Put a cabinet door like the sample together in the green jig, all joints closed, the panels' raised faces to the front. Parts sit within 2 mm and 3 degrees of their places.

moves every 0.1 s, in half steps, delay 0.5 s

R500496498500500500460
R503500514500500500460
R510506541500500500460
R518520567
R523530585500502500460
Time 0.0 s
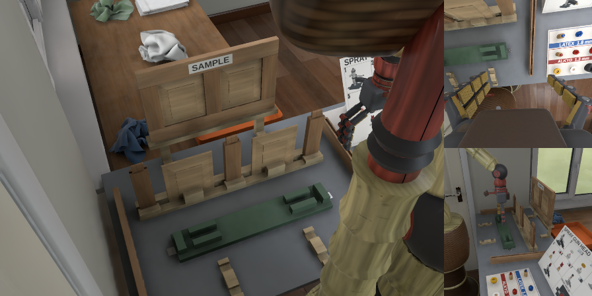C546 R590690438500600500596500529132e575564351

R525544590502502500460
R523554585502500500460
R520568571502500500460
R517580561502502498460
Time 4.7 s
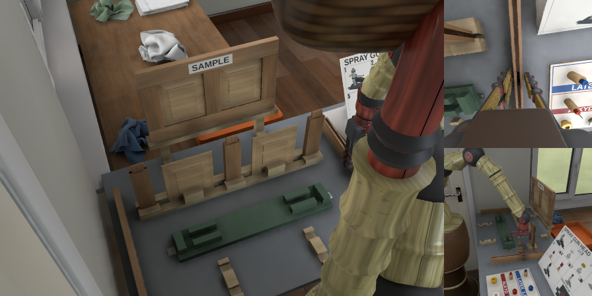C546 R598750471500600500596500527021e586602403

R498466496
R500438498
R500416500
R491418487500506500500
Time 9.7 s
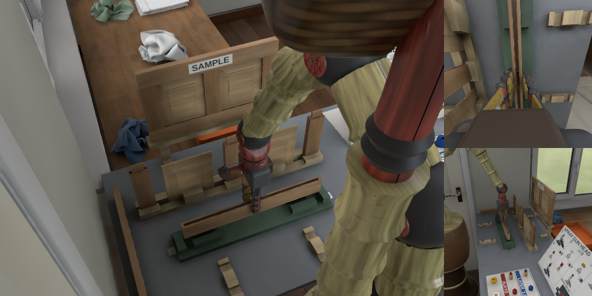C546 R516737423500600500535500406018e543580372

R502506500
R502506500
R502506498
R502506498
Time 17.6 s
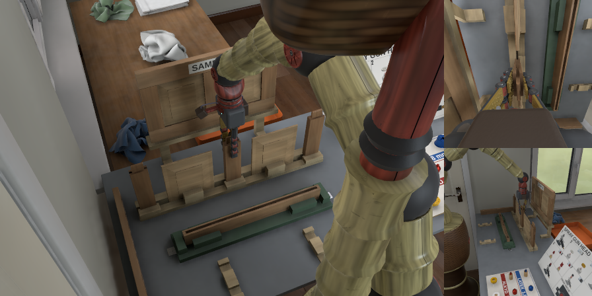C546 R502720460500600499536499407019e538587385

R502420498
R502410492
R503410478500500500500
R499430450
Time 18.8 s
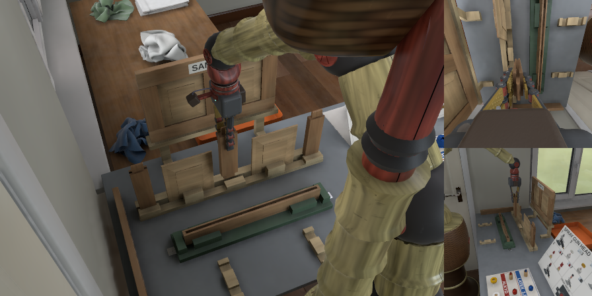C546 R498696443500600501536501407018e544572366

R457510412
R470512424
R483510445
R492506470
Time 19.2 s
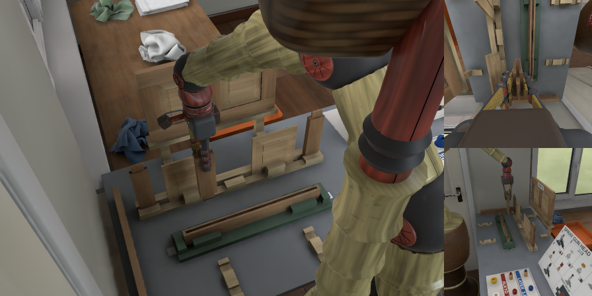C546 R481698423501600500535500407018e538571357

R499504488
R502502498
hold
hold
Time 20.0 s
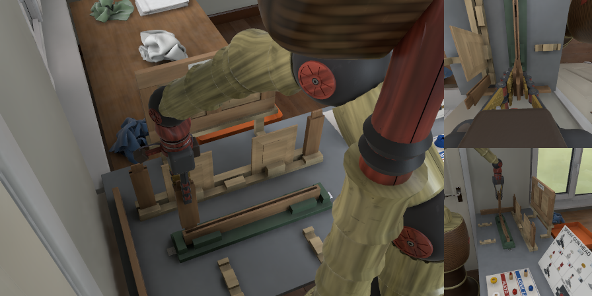C546 R473702407500600500535500407018e536570351

hold
R504500498
R504504498
R504506498
R504506498
R504508498
R504508498
R504506498
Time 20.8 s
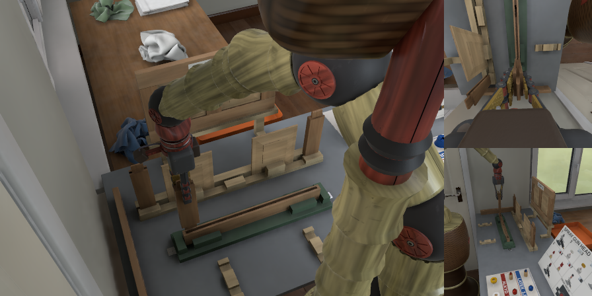C546 R473702407500600500536500407018e536570351

R504506498
R502506498
R502506498
R502506498
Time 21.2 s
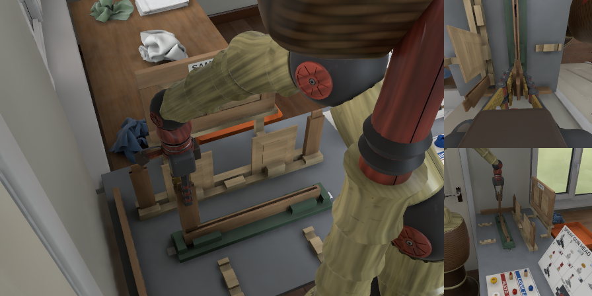C546 R473704407500600500536500407018e535571352

R502508498
R502508500
R502506500
R504506498
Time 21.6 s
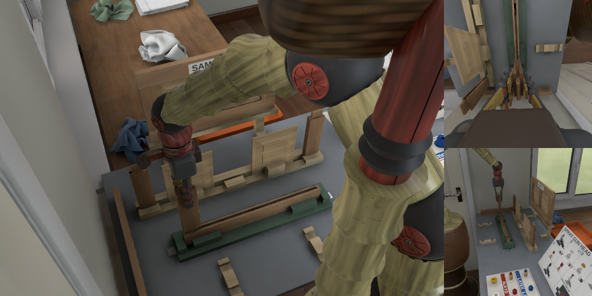C546 R473706406500600500536500407018e534572353

R504506498
R502506498
R502506500
R502506498
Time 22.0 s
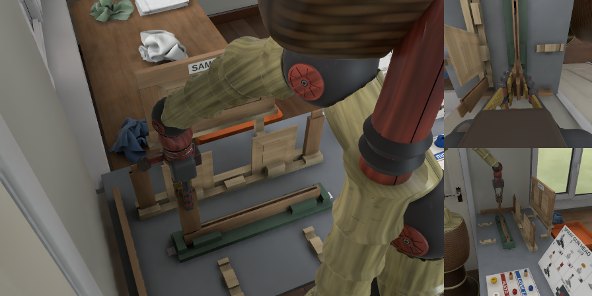C546 R473709406500600500536500407018e534572353

R502496498
hold
hold
hold
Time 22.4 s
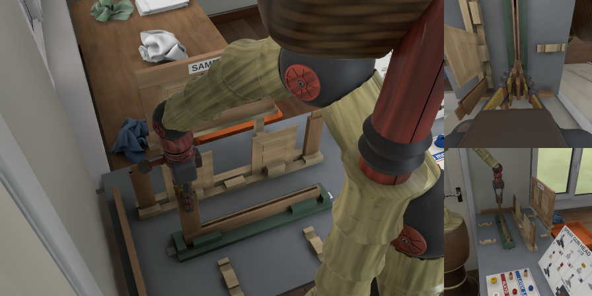C546 R473710407500600500536500407018e533573354

hold
hold
R502498500500500500523
hold
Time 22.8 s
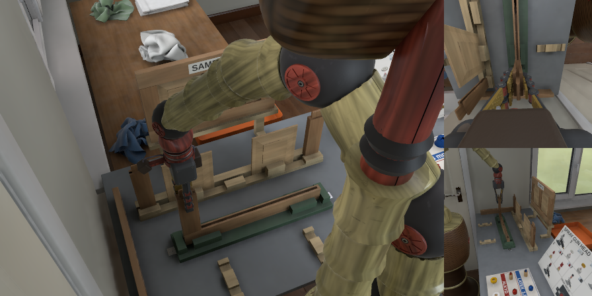C546 R473710407500600500536500407018e533573354

hold
hold
hold
hold
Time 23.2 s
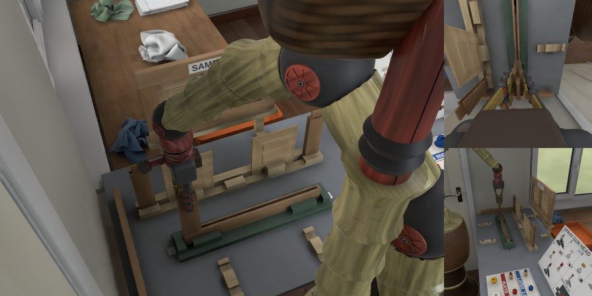C546 R473710407500600500536500407018e533573354

hold
hold
R504494498
R502480498
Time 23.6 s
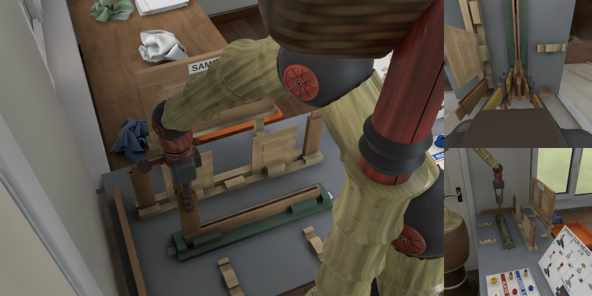C546 R473711407500600500536499407026e533573354

R502460498
R502432498
R502412498
R494404506
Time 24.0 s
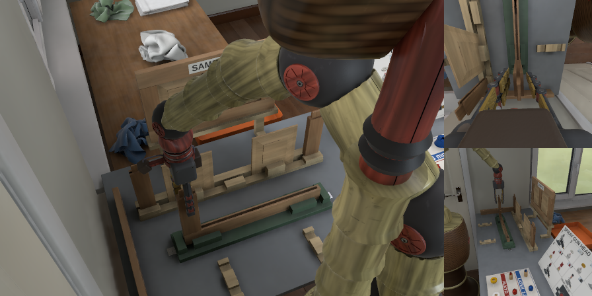C546 R473710407500600500536500407041e533573354

R481410517
R458444536
R435486555
R422518564
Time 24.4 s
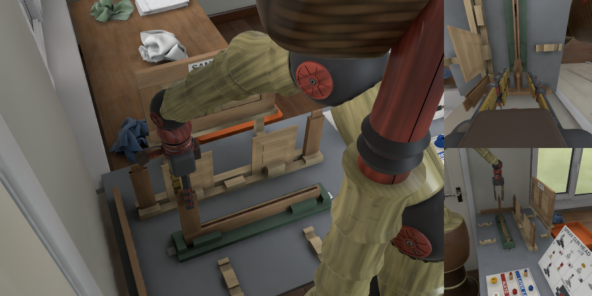C546 R473698407500600500536500407041e538569350

R420524566
R425524562
R429520560
R435518555
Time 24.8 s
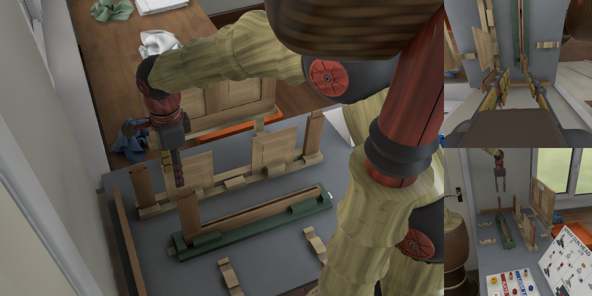C546 R465687413500600500536500407041e535569352

R441518549
R456514536
R473510523
R487500509
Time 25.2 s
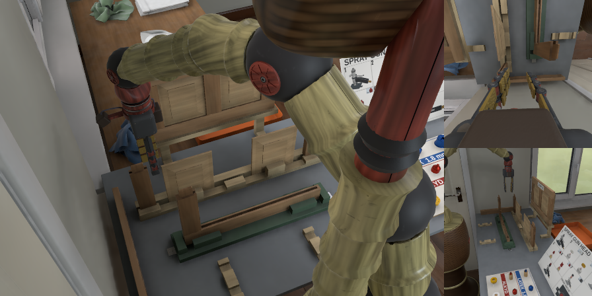C546 R448692427501600499536499407041e520580364

R498496502
hold
hold
hold
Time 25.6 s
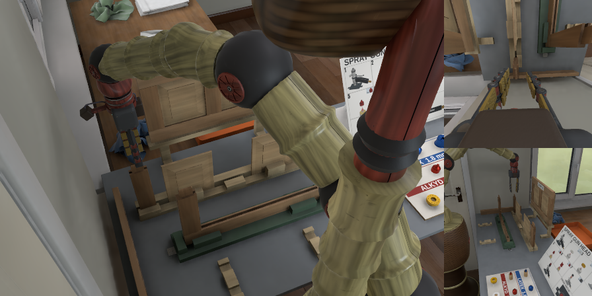C546 R438696436501600499536499407041e512588371

R502516496
R502536494
R504558494
R504564498
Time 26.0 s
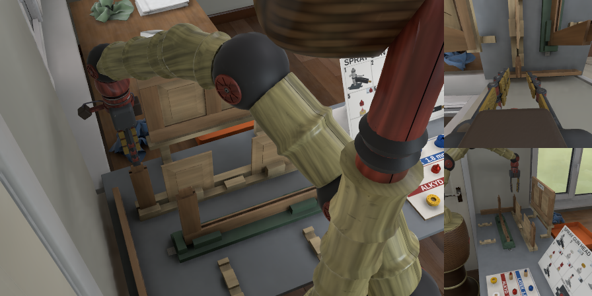C546 R438696436500600500536500407041e512588372

R504572498
R504568498
R502552496
R504532496
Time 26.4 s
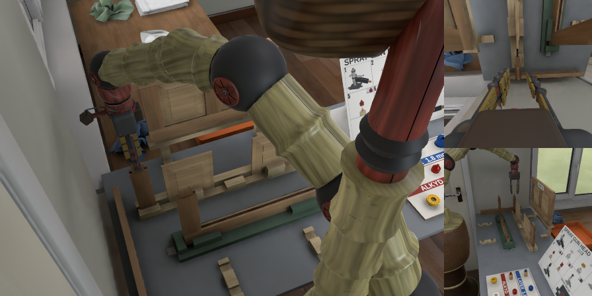C546 R437703436500600500536500407041e510591373

R504514498
hold
hold
hold
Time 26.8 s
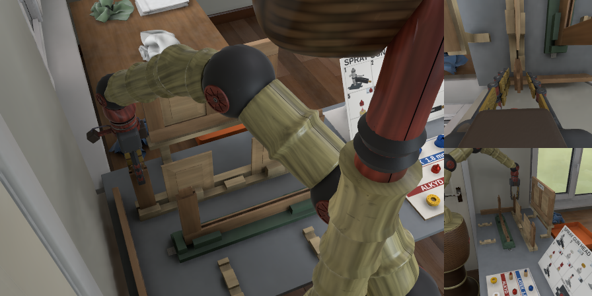C546 R438717436501600499536499407041e507596375

hold
hold
hold
R502496498502500500460
hold
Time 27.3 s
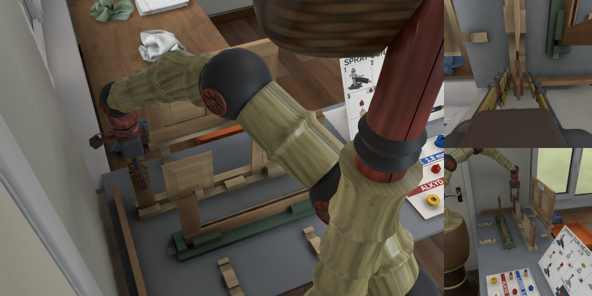C546 R438720436500600500536500407041e507597376

hold
hold
hold
hold
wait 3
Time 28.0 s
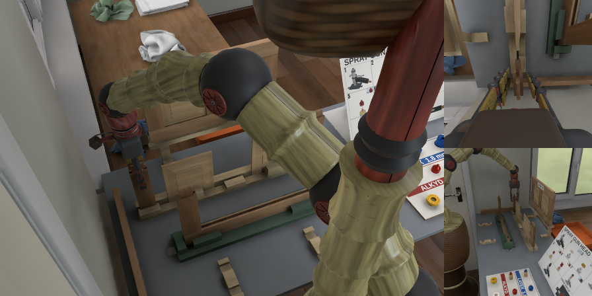C546 R438720436500600501535500407040e507597376

hold
R502484498
R502464498
R502438498
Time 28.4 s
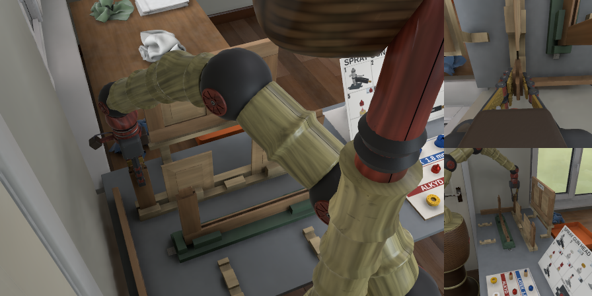C546 R438720436500600501536500407019e507597376

R504420498
R508410492
R515412485
R534430468
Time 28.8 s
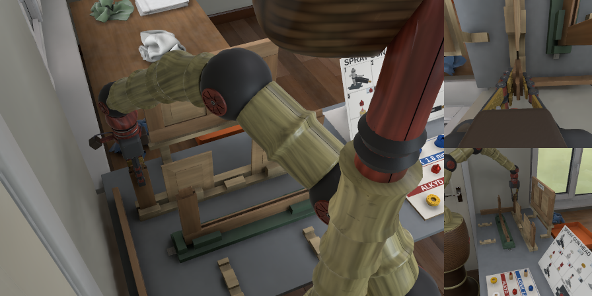C546 R438718436500600501536500407018e508596375

R561460449
R587486447498500500500
R602494465
R607496490
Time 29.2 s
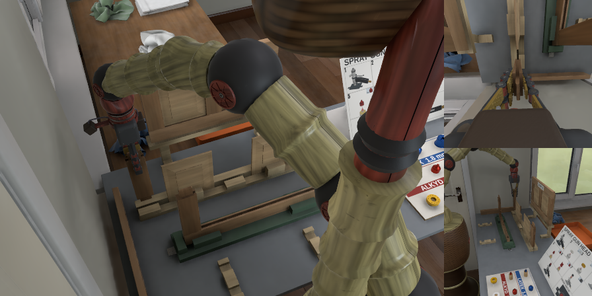C546 R438702435500600501536501407018e512588371

R610500510
R609500518
R609498520
R609498516
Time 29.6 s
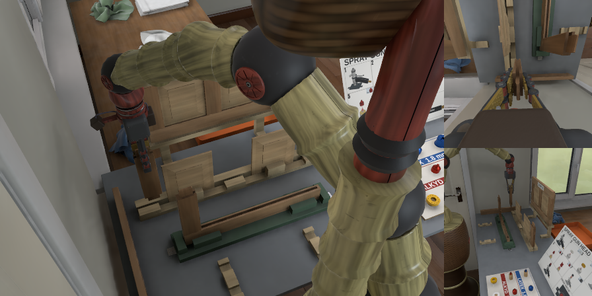C546 R452696425499600501536501407018e525577362

R609498514
R610502504
R610506494
R603510482
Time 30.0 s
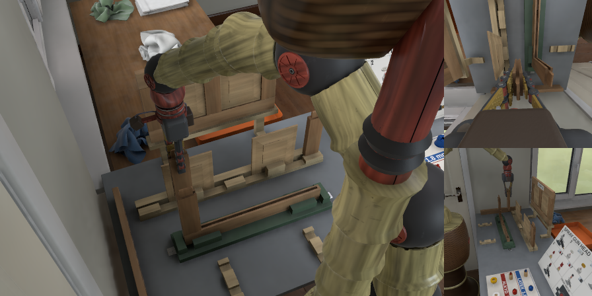C546 R471696427499600500535500407018e534573360

R594512471
R576510470
R551506477
R529506488
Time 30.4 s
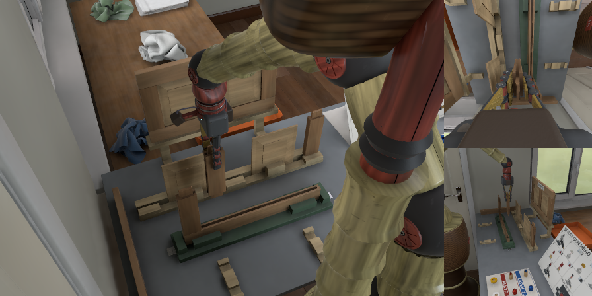C546 R494697429499600500536500407018e545569357

R512506495
R504504498
hold
hold
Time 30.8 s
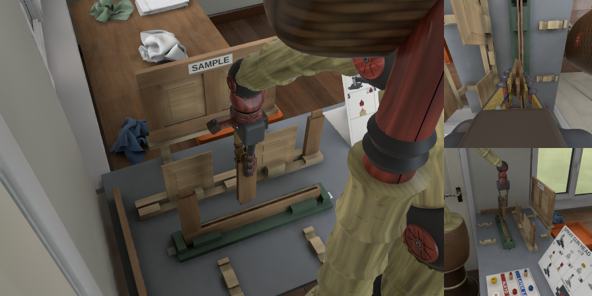C546 R513700424499600500535501407018e553566351

hold
hold
hold
hold
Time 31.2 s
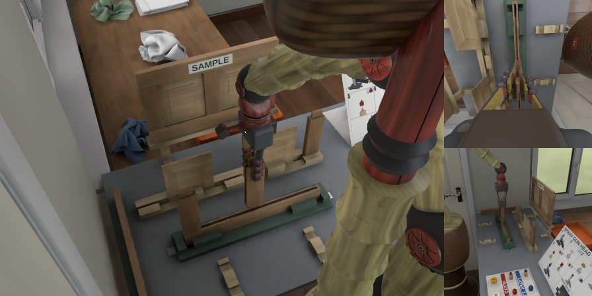C546 R516702423500600500536500407018e554566351

hold
R504498500
R504502500
R504506500
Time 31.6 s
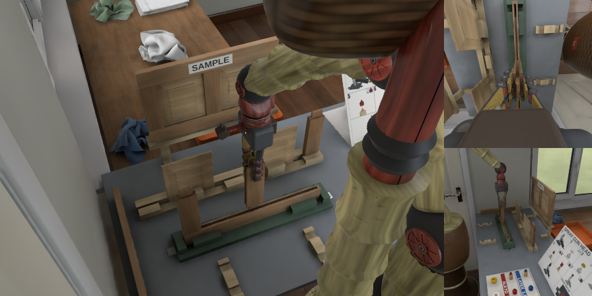C546 R516701423500600500536500407018e554566351

R504508500502500500500
R502508500
R502508498
R502506498
R504508498
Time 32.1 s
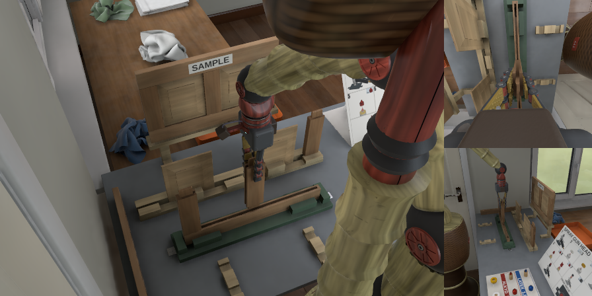C546 R516702423500600500536500407018e554567351

R504508498
R504508500
R502506500
R502508498
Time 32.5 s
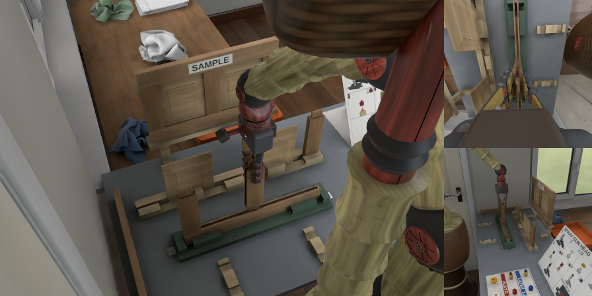C546 R516705423500600501535501407018e554567352

R502508498
R502508498
R502506500
R502506500
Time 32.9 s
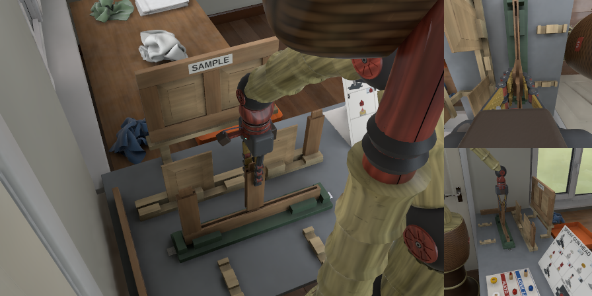C546 R517707423500600501536500407018e553568354

R502506498
R502508498
R504508498
R502496498
